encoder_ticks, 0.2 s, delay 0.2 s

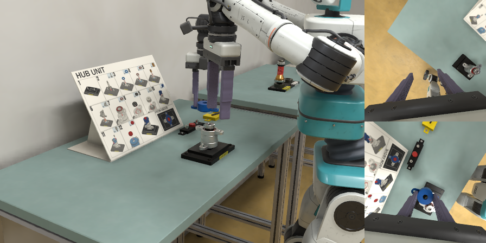R joints 114 7 -110 88 -65 76 -18, 439 11 151, 0 -1 -100, -100 -1 0, 51. L joints 122 80 -96 119 108 -108 -108, 338 365 240, 1 -1 -100, 49 -87 1, 80. Torso joints 383. Base. Camera 182 1353 531, 23 -92 -31, -97 -25 2
3343,2133,796,3048,1307,2912,1846,51,3435,2953,955,3403,3279,814,818,80,383,0,0,2048

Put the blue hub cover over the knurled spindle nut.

3336,2012,804,3000,1325,2888,2002,41,3434,2957,954,3403,3274,810,821,80,382,0,0,2048
